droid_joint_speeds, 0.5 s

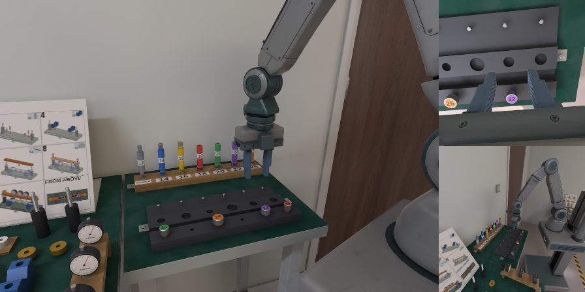R joints 3 22 9 128 -6 30 29, 441 38 96, 0 0 -100, -30 -95 0, 40. Torso joints 518. Base. Camera 12 471 392, 76 -55 -35, -59 -81 1

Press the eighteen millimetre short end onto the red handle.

[0.07, -0.06, -0.07, 0.48, -0.05, -0.43, -0.07, 0.63, 0.000, 0.000, 0.000, 0.000]
